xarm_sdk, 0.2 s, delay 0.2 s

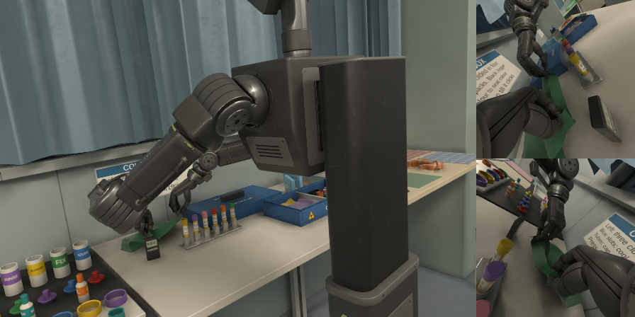R 562 56 90, 5 8 -100, 52 85 9, 0, tips 14 39 101, 18 51 105, 3 51 105, -11 46 102, -23 47 92. L 558 197 58, 3 -8 -100, -27 96 -9, 0, tips 14 -37 102, 17 -49 105, 4 -49 104, -10 -44 102, -23 -46 92. Base. Camera -464 632 473, 76 -63 -19, -65 -75 -10
right.set_servo_cartesian([562.4, 55.8, 90.5, 174.6, 0.0, 148.3])
right.set_gripper_position(0)
right.move_thumb(14.4, 38.6, 101.3)
right.move_index(18.1, 50.5, 104.9)
right.move_middle(3.4, 51.1, 105.0)
right.move_ring(-10.7, 46.0, 102.2)
right.move_little(-22.7, 47.1, 91.7)
left.set_servo_cartesian([557.8, 197.4, 58.3, -174.8, 0.4, -164.4])
left.set_gripper_position(0)
left.move_thumb(13.9, -37.3, 101.8)
left.move_index(16.8, -49.0, 105.2)
left.move_middle(3.6, -48.7, 104.4)
left.move_ring(-10.5, -44.3, 102.2)
left.move_little(-23.4, -45.7, 92.0)
base.move(0.0, 0.0, 0.0)

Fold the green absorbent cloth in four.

right.set_servo_cartesian([562.5, 55.7, 90.3, 174.6, 0.1, 148.3])
right.move_thumb(15.1, 48.6, 97.0)
right.move_index(17.3, 39.5, 100.8)
right.move_middle(3.6, 46.0, 102.8)
right.move_ring(-10.7, 45.9, 102.2)
right.move_little(-22.6, 47.0, 91.8)
left.set_servo_cartesian([565.4, 208.4, 85.8, -174.0, 0.3, -154.7])
left.move_thumb(15.0, -49.7, 96.6)
left.move_index(16.8, -38.6, 101.4)
left.move_middle(3.8, -43.9, 102.3)
left.move_ring(-10.5, -43.7, 102.2)
left.move_little(-23.3, -45.7, 92.0)
